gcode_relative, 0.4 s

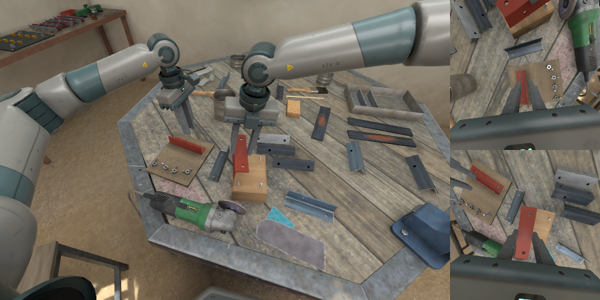R 540 49 163, 0 10 -100, 19 -98 -10, 40. L 625 245 141, 0 -13 -99, -98 22 -3, 22. Base. Head 11 47. Camera 134 18 598, 66 13 -74, 20 -98 0

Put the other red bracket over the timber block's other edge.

T1 G91 G1 X-1.3 Y2.2 Z-31.2 A-2.6 B0.0 C-2.0 S29.3
T2 G91 G1 X9.9 Y26.6 Z-31.2 A3.1 B0.1 C-0.4 S22.3
